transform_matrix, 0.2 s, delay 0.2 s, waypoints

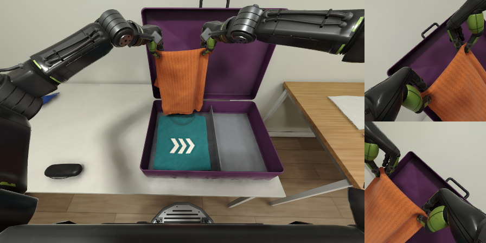R 670 -87 420, 41 14 -90, 83 34 44, 1, tips 21 31 123, 22 49 125, 3 45 124, -12 47 121, -28 49 109. L 668 91 409, 39 -16 -91, -84 34 -42, 4, tips 13 -28 123, 21 -47 124, 5 -47 126, -13 -48 122, -28 -49 110. Base. Head 0 52. Camera 101 0 676, 61 0 -79, 0 -100 0
right matrix: -0.369 0.834 0.411 0.670 0.929 0.340 0.145 -0.087 -0.019 0.436 -0.900 0.420; gripper: 0.001; thumb: 0.021 0.031 0.123; index: 0.022 0.049 0.125; middle: 0.003 0.045 0.124; ring: -0.012 0.047 0.121; little: -0.028 0.049 0.109
left matrix: -0.376 -0.840 0.392 0.668 -0.927 0.341 -0.158 0.091 -0.001 -0.422 -0.907 0.409; gripper: 0.004; thumb: 0.013 -0.028 0.123; index: 0.021 -0.047 0.124; middle: 0.005 -0.047 0.126; ring: -0.013 -0.048 0.122; little: -0.028 -0.049 0.110
base: 0.000 0.000 0.000
head: 0.001 0.906

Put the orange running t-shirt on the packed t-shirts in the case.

right matrix: -0.371 0.852 0.370 0.678 0.929 0.347 0.130 -0.088 -0.018 0.391 -0.920 0.380; gripper: 0.000; thumb: 0.020 0.065 0.107; index: 0.018 0.027 0.114; middle: 0.005 0.037 0.119; little: -0.028 0.050 0.109
left matrix: -0.376 -0.859 0.346 0.675 -0.926 0.348 -0.142 0.091 0.002 -0.374 -0.927 0.368; gripper: 0.000; thumb: 0.020 -0.065 0.107; index: 0.019 -0.028 0.114; middle: 0.005 -0.036 0.119; ring: -0.012 -0.047 0.122; little: -0.028 -0.050 0.110
base: 0.000 -0.001 0.000
head: -0.001 0.907
